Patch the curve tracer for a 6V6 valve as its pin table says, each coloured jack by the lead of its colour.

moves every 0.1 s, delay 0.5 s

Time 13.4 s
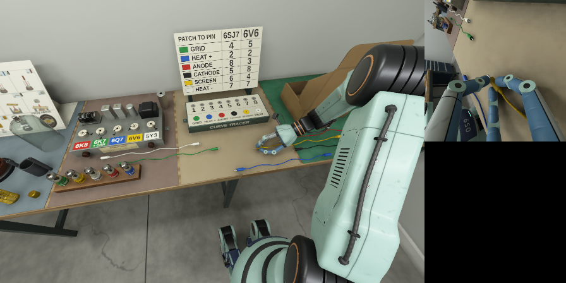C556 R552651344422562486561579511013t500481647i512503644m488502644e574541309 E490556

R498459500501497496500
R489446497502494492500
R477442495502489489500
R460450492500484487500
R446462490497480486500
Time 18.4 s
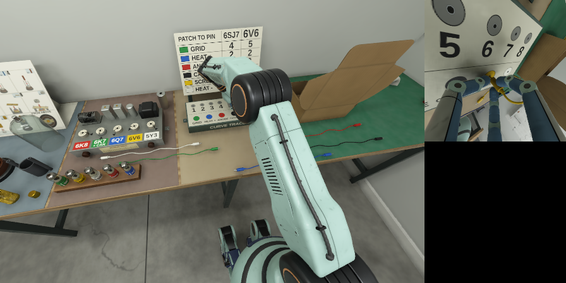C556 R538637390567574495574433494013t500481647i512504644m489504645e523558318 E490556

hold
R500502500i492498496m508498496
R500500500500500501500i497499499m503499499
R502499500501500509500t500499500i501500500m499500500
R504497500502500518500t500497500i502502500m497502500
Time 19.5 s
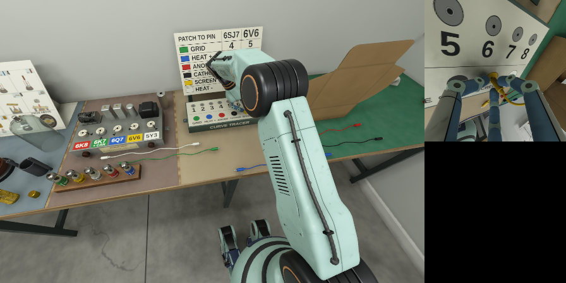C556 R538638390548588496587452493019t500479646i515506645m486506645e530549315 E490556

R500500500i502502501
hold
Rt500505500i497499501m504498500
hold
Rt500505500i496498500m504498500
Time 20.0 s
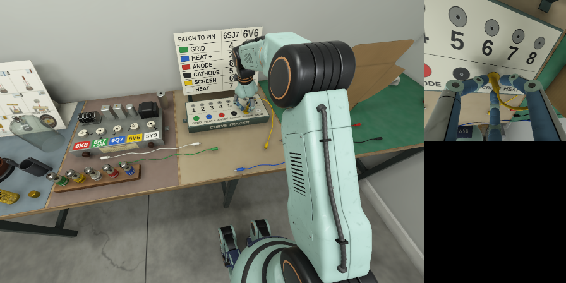C556 R539637391520598499598479492026t500478646i518510646m482510646e538542312 E490556

R500500499t500505500i495497500m504498500
Rt500505500i495497500m504498500
Rt500505500i495497500m504498500
Rt500505500i495497500m504498500
Rt500499500i499500499m504497500
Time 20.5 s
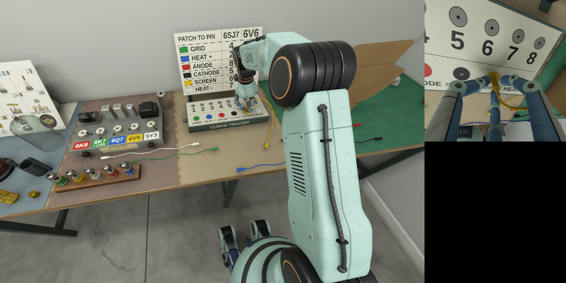C556 R540637390521598498598479492020t500483646i516509647m485509646e539542312 E490556

Rt500510494i486492491m513492492
Rt500521487i473484480m525485481
Rt500523486i472484478m526485479
Rt500520488i475486481m523487482
hold
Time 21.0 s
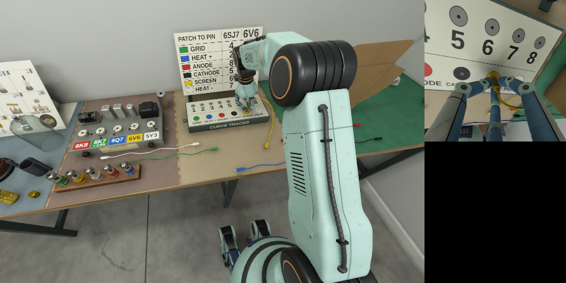C556 R540637390521598498598479492010t500488647i512507648m488507647e539541312 E490556

hold
hold
hold
hold
hold
hold
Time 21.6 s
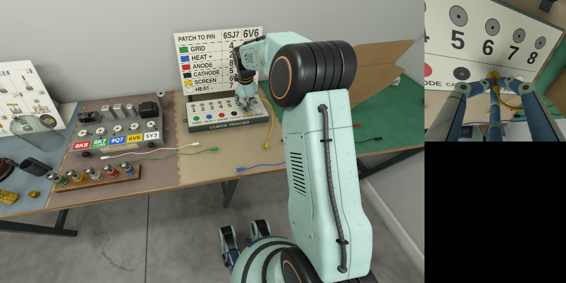C556 R540637390521598498598479492007t500489646i510506646m490505646e539541312 E490556

R500502500
R500505500
R500508500t500521488i474484480m525487481
R500511500t500523485i471482476m528485477
R500513500t500525484i468480473m530483474
R501513500t500526482i467480470m532482472
R501512500m531482472
R501511500
R501506500
R501502500
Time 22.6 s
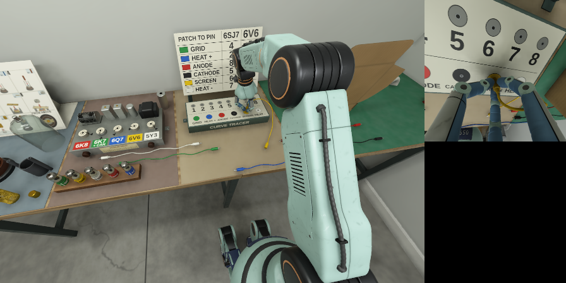C556 R539639391521598499598479492006t500490645i510506646m490506645e538542313 E490556

R501499500
R501498500
R501498500t500524485i469482474m529483476
Rt500520488i474485480m525486481
Rt500523486i471483477m528485478
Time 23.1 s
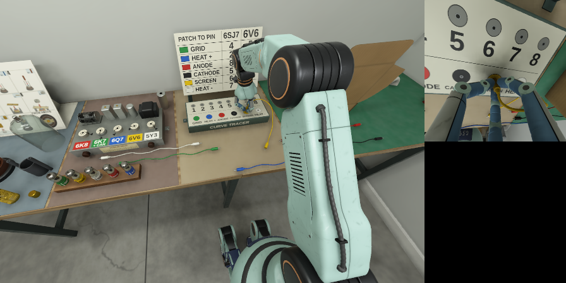C556 R539639390521598499598479492006t500490645i510507646m490506645e538542312 E490556

Rt500525483i468481473m531483474
Rt500521487i474485480m525486481
Rt500507497i490494495m509495495
R500500500t500499500i501501500m499501500
R500500500t500497500i503502500m497502500
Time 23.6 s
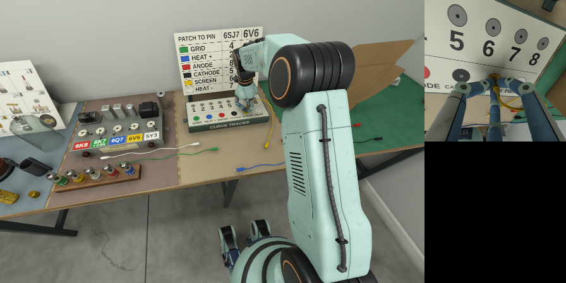C556 R539638390520598498598479492008t500489646i511506647m489505646e539542312 E490556

R500500500t500495499i504502499m496502499
R500498500t500490500i508505500m492505500
R500492500i507504500
R500478499
R502465496499498500500
R507464485493487502500
R512471474487475504500
R514487469482469507500
R514503469480468508500
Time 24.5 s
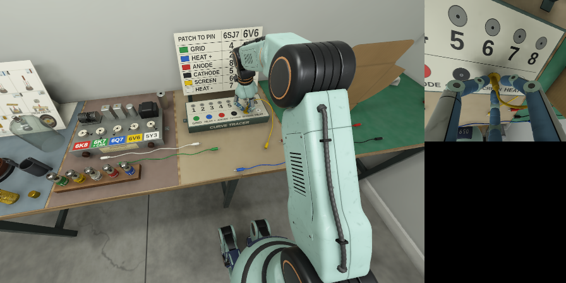C556 R539636390521598498598479492028t500478646i519511646m481510646e539540311 E490556

R513512472479469510500
R512514473479469513500
R512515474480469516500
R513515474481471518500
R513516474481472521500
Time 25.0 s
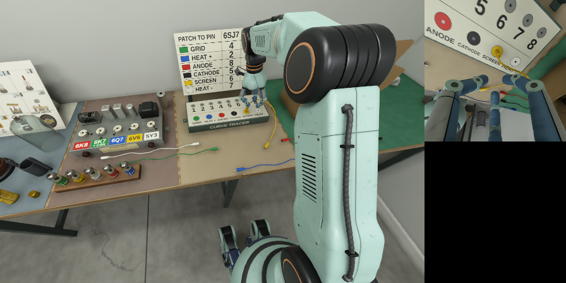C556 R544622379516598485594489532030t500477646i520512646m480511646e543534306 E490556

R513517474482473523500
R513521472482475525500
R513525472483479526500
R511529478488487519500
R507529486494494509500
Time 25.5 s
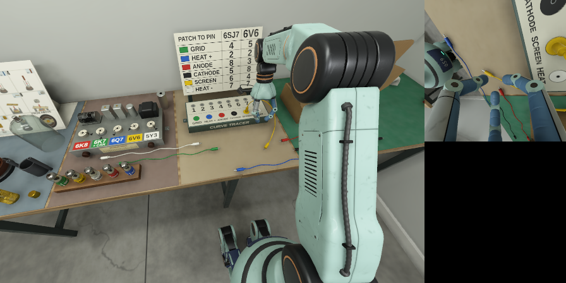C556 R551630363506590457559532574030t500477646i520512646m480511646e548539311 E490556

R502518493
hold
R500501500
hold
hold
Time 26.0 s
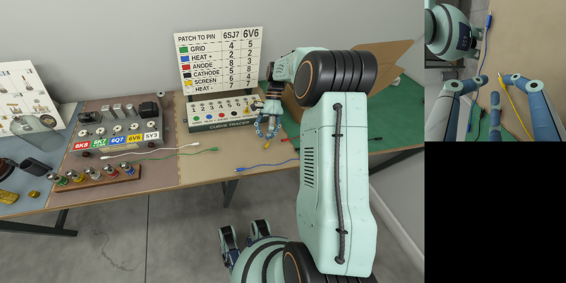C556 R557642349492574433511567573030t500477646i520512646m480511646e554550318 E490556

hold
R505504497508499499500t500502499i497498499m503499499
R510509495515498499500t500508497i489494495m510494495
R508510495512498499500t500503499i495497498m504498498
R503510498t500508497i489494495m511494495
R500509501t500496502i506503503m495503503
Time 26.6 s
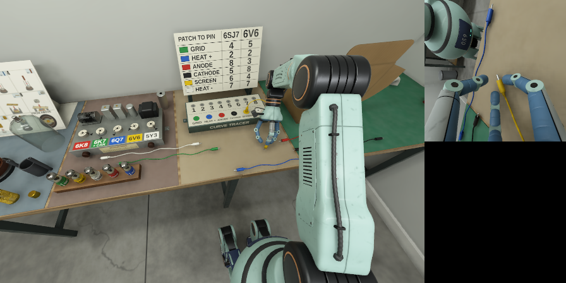C556 R557645348492573433510568573030t500477646i520512646m480511646e555550318 E490556

R500506501m494504504
R500504500t500494503i508505504m492507505
hold
hold
Ri506504503m494505503
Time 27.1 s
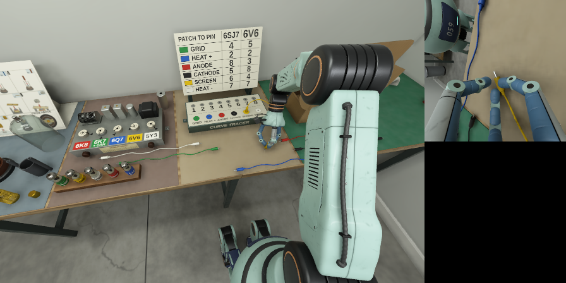C556 R560651347494583444509556582013t500484644i512507643m488505642e555544314 E490556

Ri490495496m511495496
Ri489494495m512494495
Rm510495496
Ri492499497m507499497
hold
Ri493501498
hold
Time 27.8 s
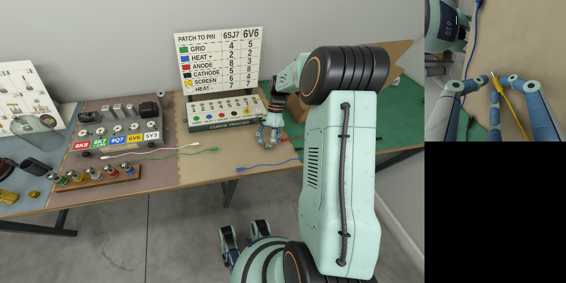C556 R560652347494583444509556582018t500478647i513506644m487506644e555544315 E490556

hold
hold
hold
R500495500
R498492499500499500500
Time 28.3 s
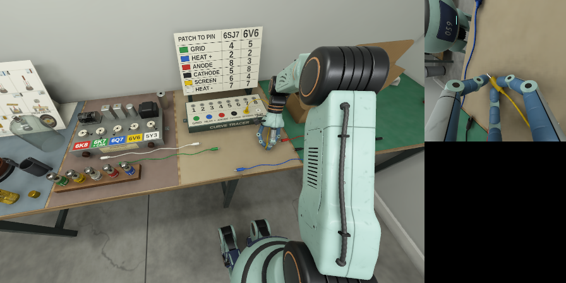C556 R560652347494583444508556582016t500478647i513504644m488505644e555544315 E490556

R488494495500495500500
R477498491500490500500
R472500488500488500500
R472500488500488500500
R472501488500488500500
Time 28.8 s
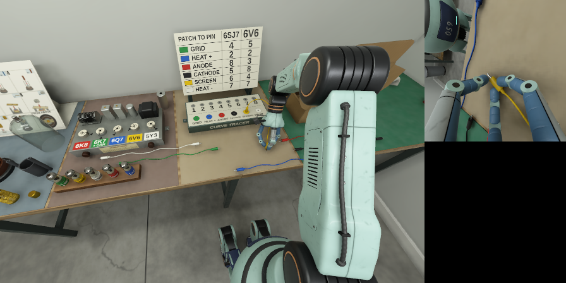C556 R560650347494583444508556582016t500478647i513504644m488506644e555543314 E490556

R472501489500489500500
R471500488499488500500
R471500488500488500500
R472500489500488501500
R474501489500489501500
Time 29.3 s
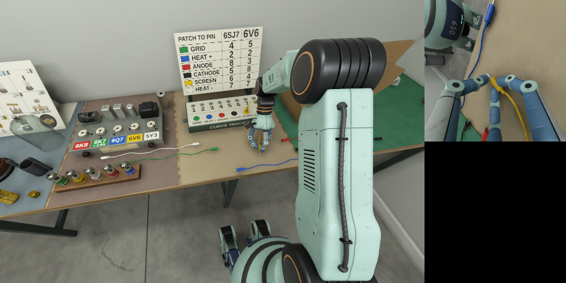C556 R548650341505583444493556583016t500478647i513504644m488506644e545539311 E490556

R484505493500494500500
R495508498500498500500
R500507500
hold
hold
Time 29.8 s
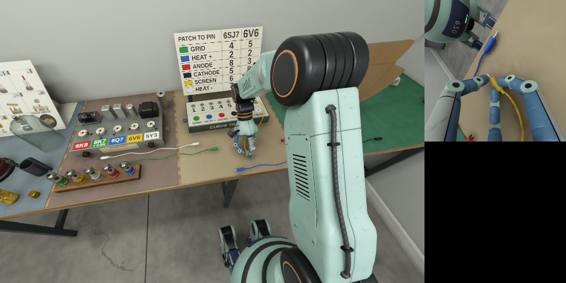C556 R533650335517583447474556579016t500478647i513504644m488506644e535537307 E490556

Ri495501498m505500498
Ri498500499m502500499
R501500500t500499500i501501500m499501500
Rt500497500i502502500m497502500
Rt500498500
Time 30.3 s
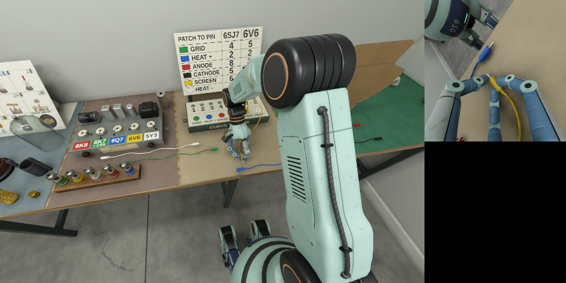C556 R530652334519583448471556578016t500478647i513504644m488505643e534538308 E490556

hold
hold
Ri501501501m499501501
hold
R500499500
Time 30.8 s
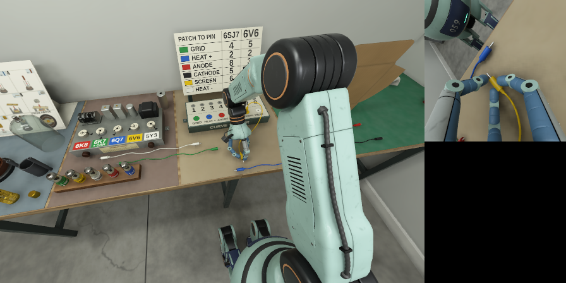C556 R530652334519583448471556578020t500476647i515504644m487505643e534538308 E490556

R499498500i501502501
R495494499i500501500
R492489497
R494487497i502501500m499501500
R498487499t500501500i503503501m497503501
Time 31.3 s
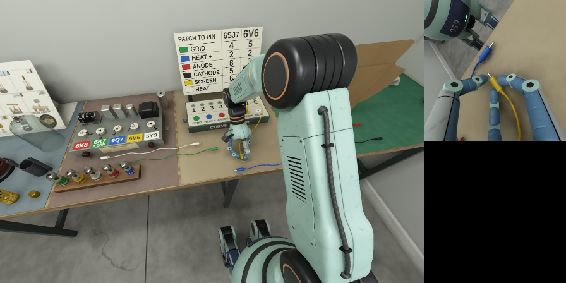C556 R530652334519583448471556578021t500476647i515505644m486506643e534537308 E490556

R500492500i504504502m496504502
Ri503504502m496504502
Ri502503501
hold
Rm499501501
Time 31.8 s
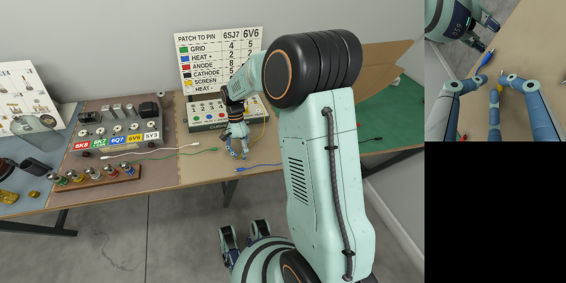C556 R528647333519583448471556578023t500476647i516506644m485507644e533534305 E490556

R500498500500501500500t500501500
R500491501499507501500t500505498i495498498m504498498
R501484501499516501500t500501500i500501500m501500500
R503486501497525502500t500504499i496498499m505497499
R503491501496532503500t500507498i492495497m508495497
R503494502494535504500t500499501i501500501m499500501
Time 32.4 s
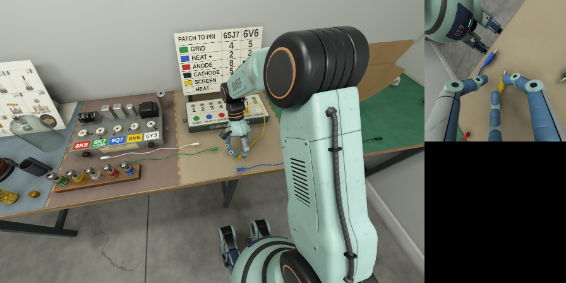C556 R528646333519583448471556578030t500477647i520511646m480512646e533534304 E490556

R502494501492536504500t500496501
R502495502490535504500m495503502
R503497503488534504500
R503500504486534505500
R502505504487530505500
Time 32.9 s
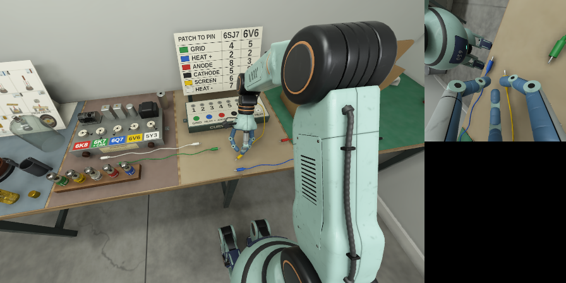C556 R528639333488580441508560579016t500483645i514508644m486508644e542533305 E490556

R501517504492519504500
R500525503497507502500
R500518502
R500506500
R500501499
